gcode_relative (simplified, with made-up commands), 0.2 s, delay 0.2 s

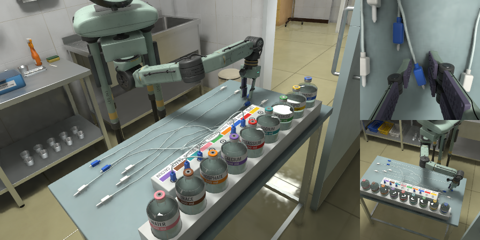R 416 529 28, 9 -17 -98, -88 -48 0, 26. Base. Camera 1464 -99 666, -82 21 -53, 31 94 -12

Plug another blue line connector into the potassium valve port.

G91 G1 X0.5 Y-0.9 Z-3.0 A4.8 B2.5 C-0.3 S26.0
